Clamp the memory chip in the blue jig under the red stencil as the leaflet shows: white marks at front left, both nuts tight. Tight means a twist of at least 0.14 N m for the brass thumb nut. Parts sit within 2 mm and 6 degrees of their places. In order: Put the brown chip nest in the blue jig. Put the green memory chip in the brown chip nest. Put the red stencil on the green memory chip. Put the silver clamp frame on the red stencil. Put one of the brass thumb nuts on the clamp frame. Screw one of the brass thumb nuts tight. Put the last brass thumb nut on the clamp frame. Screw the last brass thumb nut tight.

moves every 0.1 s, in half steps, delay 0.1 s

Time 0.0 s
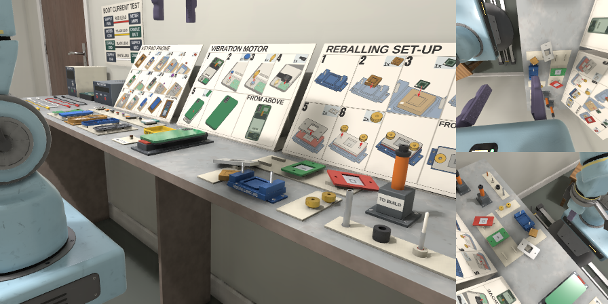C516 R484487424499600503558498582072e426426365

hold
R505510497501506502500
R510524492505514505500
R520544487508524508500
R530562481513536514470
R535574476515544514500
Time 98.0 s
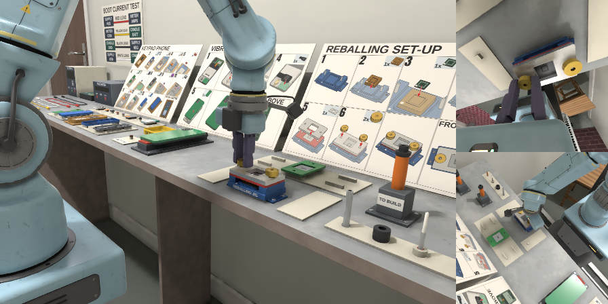C516 R512549397500600500554500416026e458436390

R509500505500412500500
R508500508501396498500
R505500512501392498500
R503500511498394499500
R503500513498392499500
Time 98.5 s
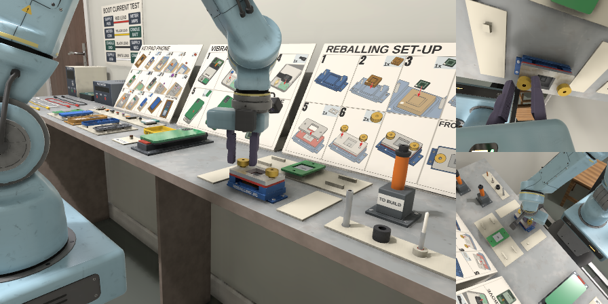C516 R513549399500600501599500485029e461436385

R498500514500392500500
R495500511500394500500
R491500510499392498500e509498475
R489500510499392498500e507498475
R488500507500394500500
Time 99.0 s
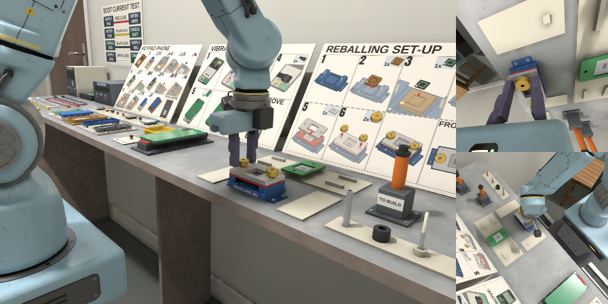C516 R512549402500600500564500577029e464435379

R488500505500392500500
R487500501500394500500
R487500501498394499500
R488502497499390498500
R488500493501392498500
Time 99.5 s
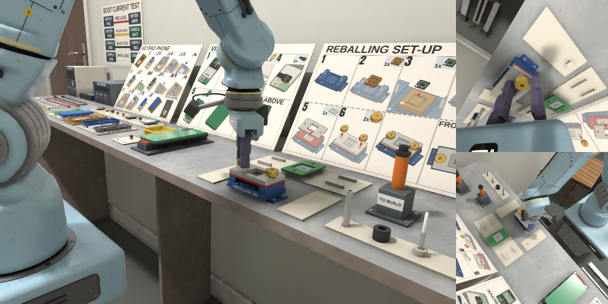C516 R509549403500600500467500594029e464435374

R490500491500392500500
R492500490498392499500
R493502488498394499500
R495500488500394500500e509502467
R499500487500394500500e512504464
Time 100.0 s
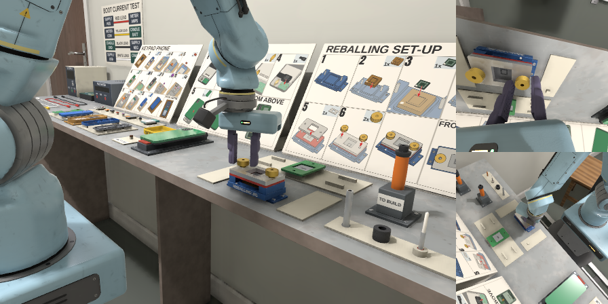C516 R506549400500600500401500510029e466435366

R504500486500392500500e513506466
R506500487500392500500e515506467
R507502488500392500500e516508465
R509502490500392500500e518512463
R510500492500392500500e520514464
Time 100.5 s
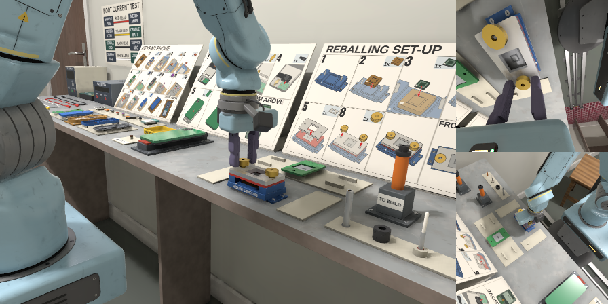C516 R507549397500600500432500426029e470437357

R512500495500394500500e524514465
R511500497500402500496e523516467
R508502502500438500500e518512480
R502502507500478500471
R500500506
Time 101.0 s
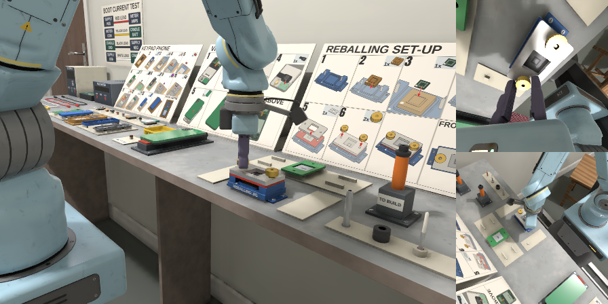C516 R510549397500600500505500400021e475440351

hold
hold
R499500502500508500500
R496500501500546500500
R493498502500588500500
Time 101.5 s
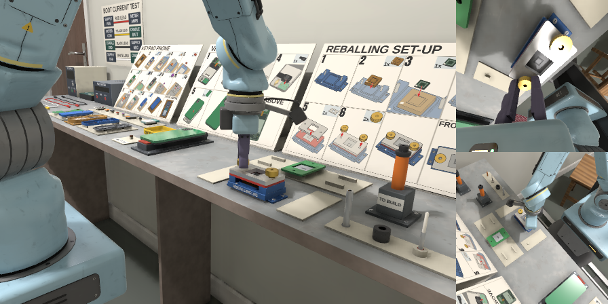C516 R510549397500600500490500400020e474440352

R490498506500606500500
R492498506500606500500
R492498508500608500500
R494498509500608500500
R495498509502606501500
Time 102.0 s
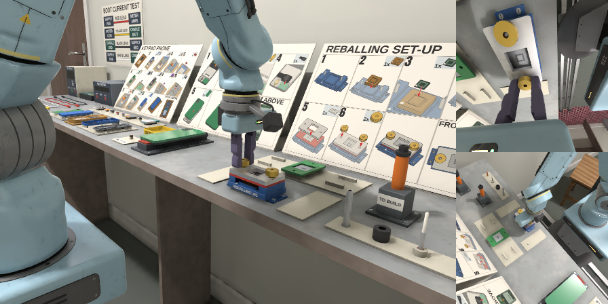C516 R508550398499600500415500448020e469436362

R497498512502606501500
R499498510500606500500
R501498511500606500500
R501496511500608500500
R504496509500608500500
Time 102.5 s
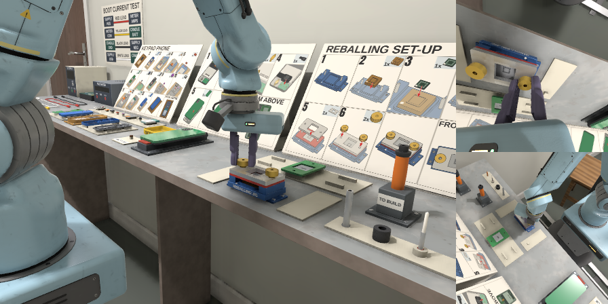C516 R508550401500600500411499545020e466435370

R506496508502608501500
R506496508502608501500
R507496506502606501500
R507496504501608502500
R508496502501608502500e496502514
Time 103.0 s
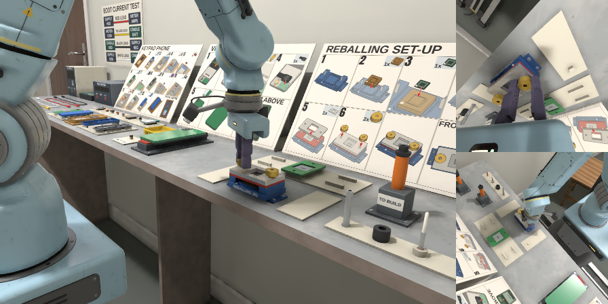C516 R510550402500600500493500600020e464435377

R508496500501608502500e496500514
R507496498501608502500e493500517
R505496497502606501500
R505496495502610501500
R503496495502608501500
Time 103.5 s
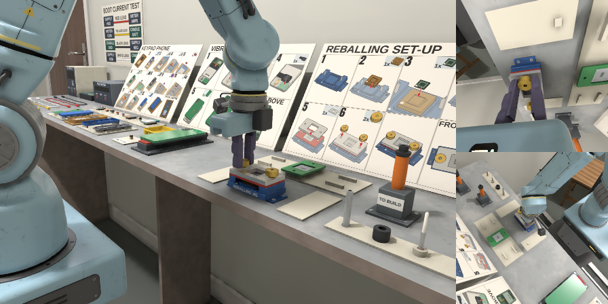C516 R512550401500600500582500557020e463436382

R502496494502606501500
R500496494504608501500
R498496493504610501500
R495496495501610502500
R493496494501608502500
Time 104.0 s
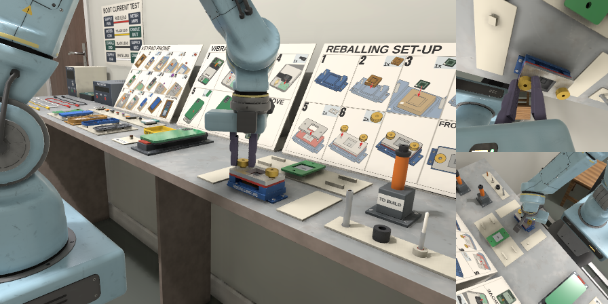C516 R512550398500600500591500459020e460436388

R493496496501598502500
R496496499502560501500
R498496501502522501500
hold
hold
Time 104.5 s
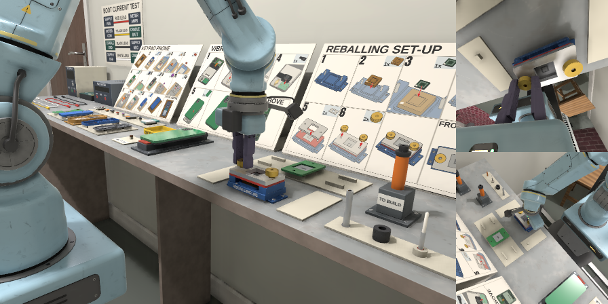C516 R511550397500600500553500415020e458436391

R502496501502498501514
R503496497502490501509
R508496500502452501500e512498478
R509500505500414500500e517498474
R508500508500396500500
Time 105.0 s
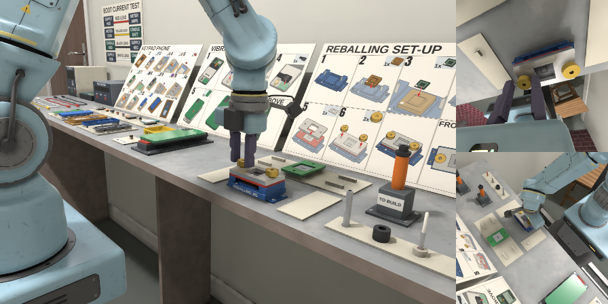C516 R512549397500600501572500431029e460436387

R505500512500392500500
R503500513501392498500
R501500513499394498500
R497500512498394499500
R494500513500394500500
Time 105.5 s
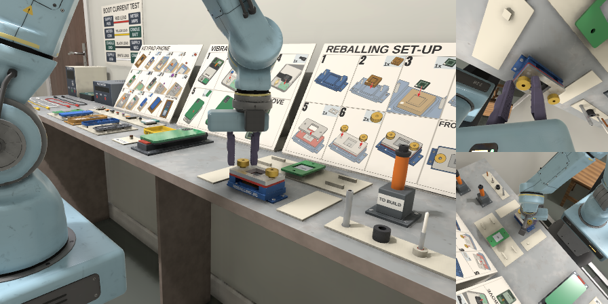C516 R513549401500600500594500535029e463436383

R493500511500392500500
R491500510499392498500
R490500508499394498500
R486500505500392500500e507498473
R487500501500394500500e507500473
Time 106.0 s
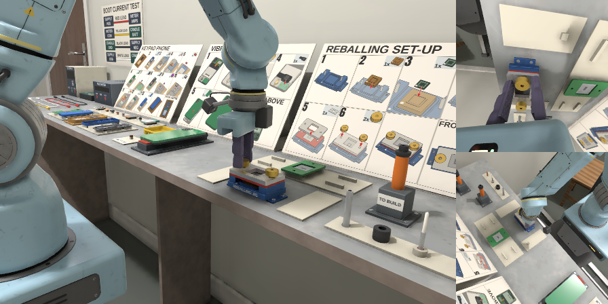C516 R511549403500600500527500596029e464435377

R488500499498392499500e504498476
R486500498499392498500
R487502494500394500500
R490500491500394500500
R492500490500392500500
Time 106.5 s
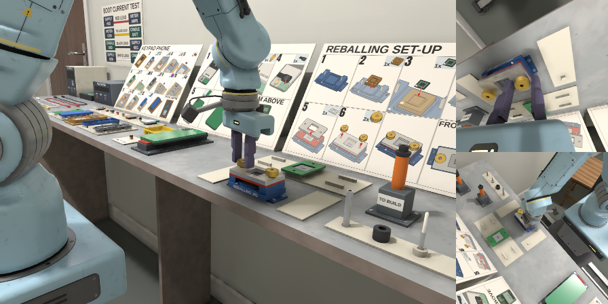C516 R507549403499600501431499573029e465435371

R495500488499394498500
R497502487499394498500
R499500487500394500500
R502500486499392502500e514506462
R504500486500392500500e517508461
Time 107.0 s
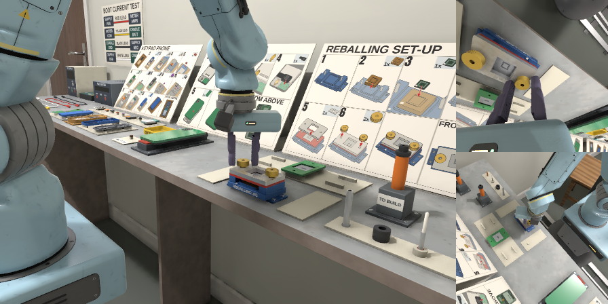C516 R506549399500600500402500479029e467436363

R507502488500392500500e516510463
R508502492500394500500e519512466
R510500492500394500500e520514464
R512500495500392500500e524516463
R513500497500400500496e524516465
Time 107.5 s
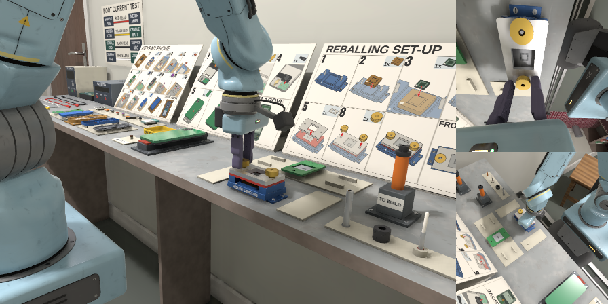C516 R509549397500600501467500406029e473439353

R508500502500436500500e518512480
R501500504500480500473
R500500506
hold
hold
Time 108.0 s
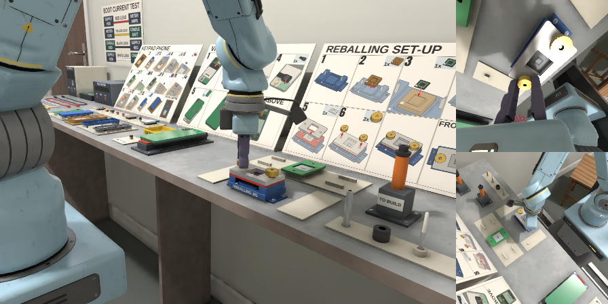C516 R510549397500600501505501400021e475440350

R499500502500510500500
R496500501500548500500
R493500502500588500500
R493500504500606500500
R492500506500610500500
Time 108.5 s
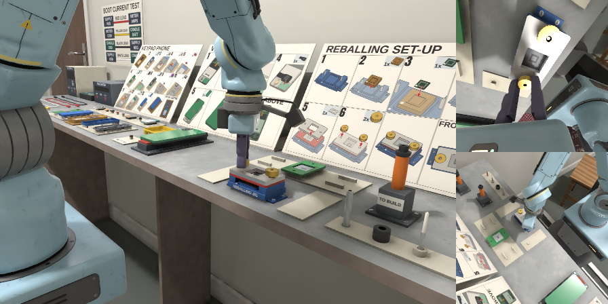C516 R509549397500600500461500408020e472438356

R494500509500610500500
R494500509500610500500
R495500509500608500500
R497500510502608501500
R499500510502608501500
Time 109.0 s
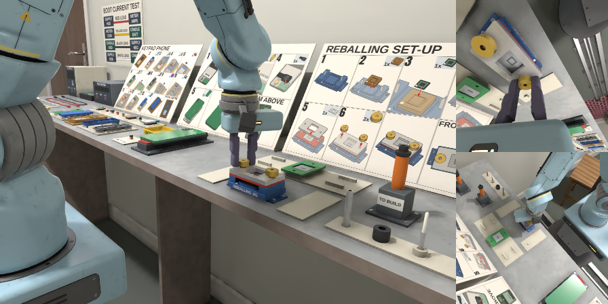C516 R507550400499600500401499487020e467436365

R501498511500610500500
R504498509500608500500
R504498509500606500500
R504498507502608501500
R507498506502608501500
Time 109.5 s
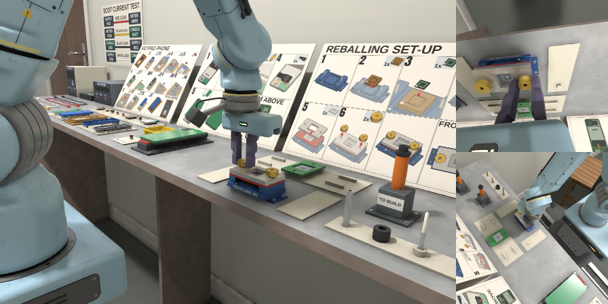C516 R509550402500600500439500579020e465435373

R507498504501608502500
R507498504501610502500
R508498502501610502500e498502514
R506498500501610502500
R507498498501610502500
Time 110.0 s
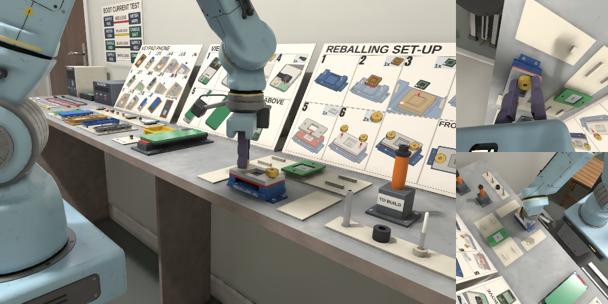C516 R511550402500600500538500593020e464435379

R505498497502608501500
R503498495504610501500
R502498494504608501500
R500498494502608501500
R500498494501608502500
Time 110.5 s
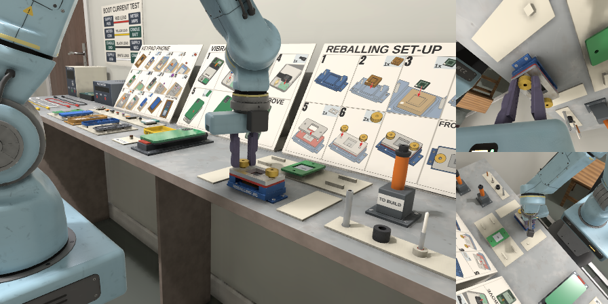C516 R513550400500600500599500515020e462436384

R498498493501610502500
R495498495502606501500
R495498497502592501500
R496498499502570501500
R496498499502550501500
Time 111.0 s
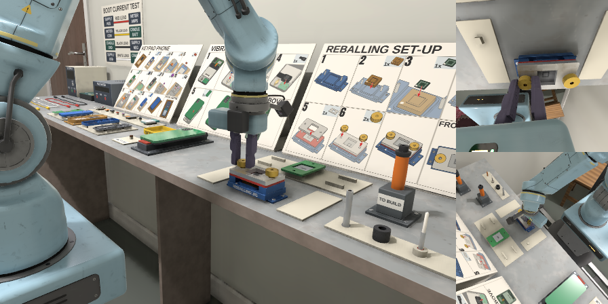C516 R512550397500600500571500429020e459436390

R498498501502534501500
R499498502502518501500
R499498502
hold
hold
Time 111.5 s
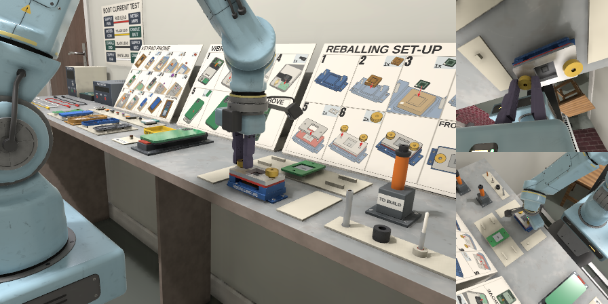C516 R511550397500600500554500416020e458436391

R499498502502516501500
R498498499501532502500
R498498499501536502500
R498498501502534501500e496498499
R498498501500522500500
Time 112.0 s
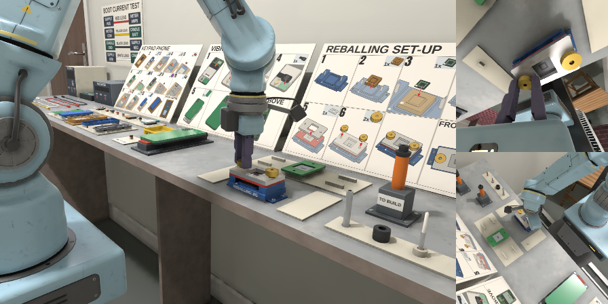C516 R511550397500600500531500405020e458436392

hold
hold
R501498498500502500514
R501498496502502501509
R501496496
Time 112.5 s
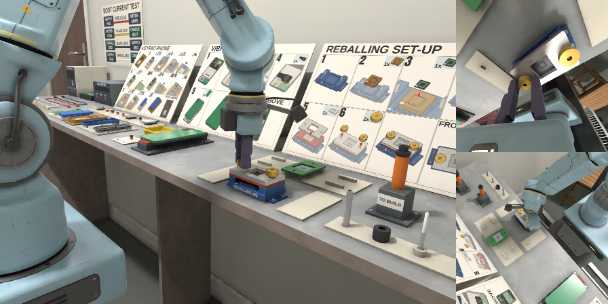C516 R511549397500600501528501404030e457436391

R501496496500500500500
hold
hold
hold
R500488500
R500474500500500500521
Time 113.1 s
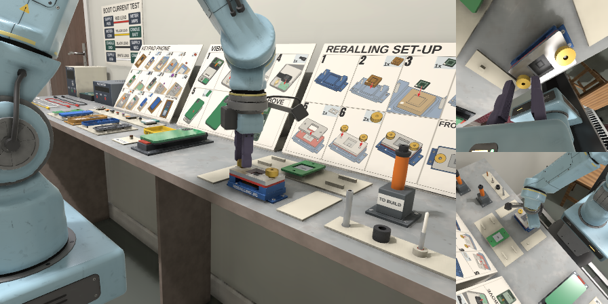C516 R511549396500600501528501404029e456435391

R498456499
R499444498500500500540
R497434497500500500534
R495430495
R493438494
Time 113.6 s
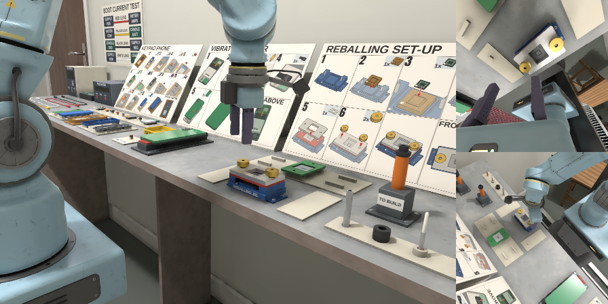C516 R510534396500600501528501404071e446431382

R493450494
R495466495
R497482497
R498494499
R498498499
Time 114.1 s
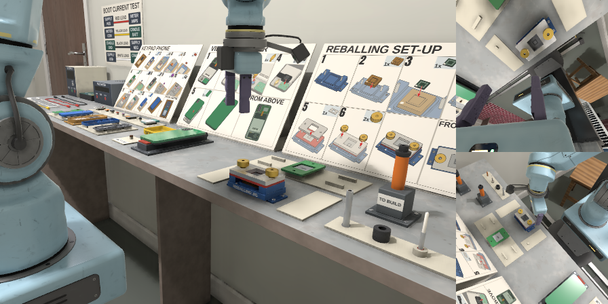C516 R509524395500600501528501404072e442429377

hold
hold
hold
hold
hold
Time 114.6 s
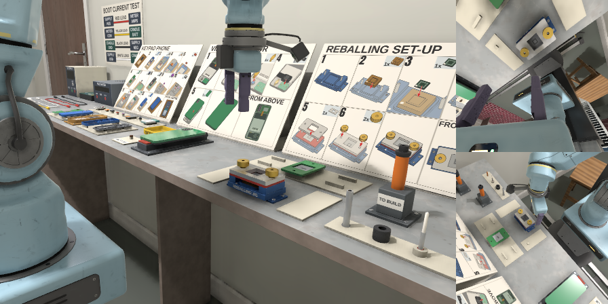C516 R509524395500600501528501404072e442429377

hold
hold
hold
hold
hold
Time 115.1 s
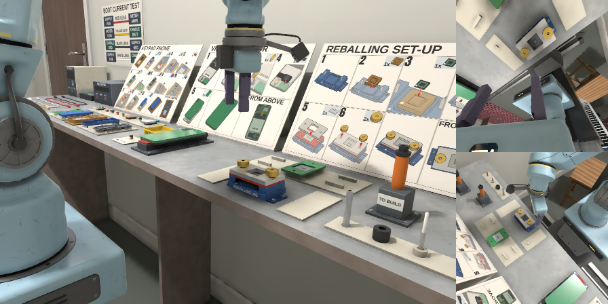C516 R509524395500600501528501404072e442429377

done
